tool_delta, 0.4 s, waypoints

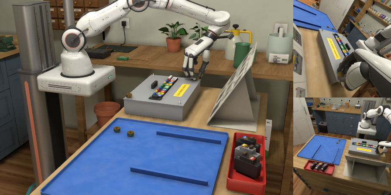R 239 506 1588, 0 100 -2, -93 -1 -36, 15, tips 12 47 175, 35 83 177, 8 85 177, -14 58 83, -30 58 75. Base. Camera 599, -1 36 93, 100 2 0

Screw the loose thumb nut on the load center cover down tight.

R499502500500499528485t517524492i497489496m500489496r499502496l500501497 B500499500
